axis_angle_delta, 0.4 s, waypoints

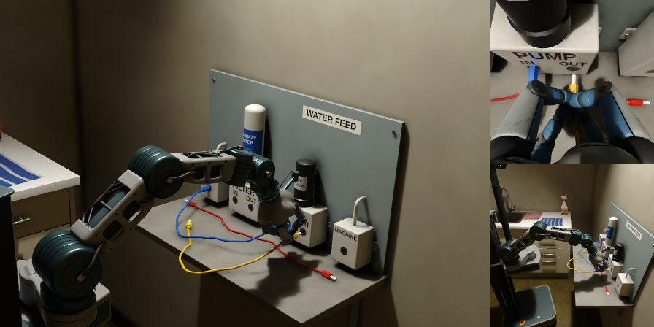R 558 -383 924, 52 -16 -84, -78 -49 -39, 3, tips 0 -10 151, 5 0 148, 0 12 153, -11 0 153. Base. Camera -915 -981 1698, 84 42 -34, 46 -89 4

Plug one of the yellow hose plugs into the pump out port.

position: 1.1 -0.2 0.0; rotation: 0.17 0.39 0.91 0.8; gripper: 0.0; thumb: 0.0 2.5 -2.0; index: -3.4 0.0 -3.3; middle: 0.0 -4.2 -4.3; ring: 4.1 0.0 -4.3
base: 0.0 0.0 0.0
